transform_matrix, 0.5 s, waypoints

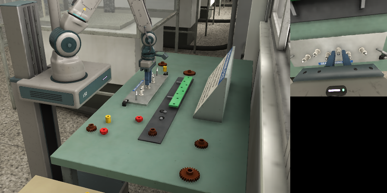R 358 241 50, 0 0 -100, -1 -100 0, 22. Base. Camera 783 -1083 632, -29 86 -43, 95 31 0
matrix: 1.000 -0.012 -0.004 0.358 -0.012 -1.000 -0.002 0.241 -0.004 0.002 -1.000 0.050; gripper: 0.022
base: 0.000 0.000 0.000

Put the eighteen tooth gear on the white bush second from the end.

matrix: 1.000 -0.025 -0.003 0.408 -0.025 -1.000 -0.003 0.183 -0.003 0.003 -1.000 0.090; gripper: 0.040
